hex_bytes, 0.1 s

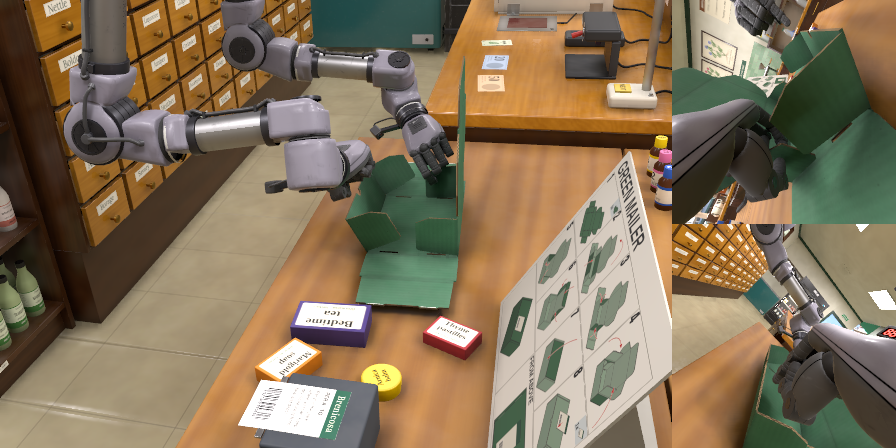R -12 550 1077, 25 89 39, 13 -43 89, 0, tips 21 44 80, 20 47 124, 5 44 75, -11 40 66, -27 38 60. L 161 627 1237, 45 82 -36, 12 34 93, 0, tips 9 -35 107, 21 -46 107, 5 -47 62, -12 -43 55, -28 -40 51. Base. Camera 1504, -3 49 87, 100 6 0

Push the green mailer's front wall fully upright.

800800800800800800FFF800800800800800800800800800800800800800800800800800800800800800FFF800800800800800800800800800800800800800800800800800800
